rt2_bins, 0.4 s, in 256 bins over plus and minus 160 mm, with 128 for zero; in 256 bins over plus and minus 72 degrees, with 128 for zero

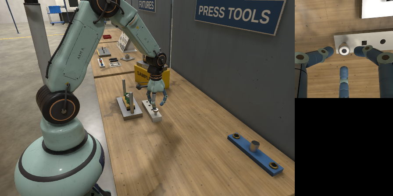R 419 150 100, 0 0 -100, 57 82 0, 44, tips 0 -30 146, 26 15 146, -26 15 147. Base. Camera 124 -617 608, 27 83 -50, 95 -32 -2

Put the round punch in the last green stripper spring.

0 128 129 110 128 128 128 176 128 128 128 128 128 128 128 128 128 128 128 128
